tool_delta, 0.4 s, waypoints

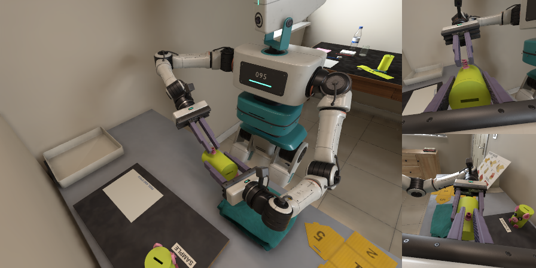R 16 460 504, 48 44 -75, -86 6 -51, 20. L 31 507 488, -51 14 85, 86 0 51, 69. Base. Camera 715, -3 62 78, 100 5 0

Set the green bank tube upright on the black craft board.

R518502467498500501500 L499500500500500500496 B500500500
